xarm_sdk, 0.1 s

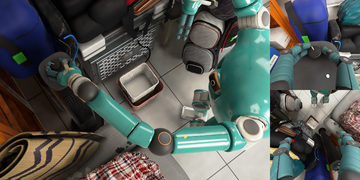R 358 -104 1286, 0 0 -100, 1 100 0, 126, tips 0 -75 146, 12 74 147, -12 74 147. L 808 94 1122, 72 -50 -48, -65 -73 -20, 33, tips 0 26 145, 12 -20 145, -12 -28 147. Camera 478 483 2214, 1 -30 -95, -98 -18 5
right.set_servo_cartesian([357.5, -104.0, 1285.7, 179.9, 0.0, 179.7])
right.set_gripper_position(850)
right.move_thumb(0.0, -74.9, 145.6)
right.move_index(11.5, 73.6, 146.7)
right.move_middle(-11.5, 73.6, 146.7)
left.set_servo_cartesian([807.8, 94.4, 1122.4, -157.0, -58.4, -61.4])
left.set_gripper_position(223)
left.move_thumb(0.0, 26.4, 145.0)
left.move_index(11.5, -19.5, 145.2)
left.move_middle(-11.5, -28.0, 146.5)

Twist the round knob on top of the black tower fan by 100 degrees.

right.set_servo_cartesian([357.4, -104.0, 1285.6, 179.9, 0.0, 179.7])
left.set_servo_cartesian([807.3, 94.7, 1120.0, -157.5, -58.1, -61.0])
left.set_gripper_position(389)
left.move_thumb(0.0, 38.2, 145.0)
left.move_index(11.5, -34.5, 146.1)
left.move_middle(-11.5, -38.8, 146.5)
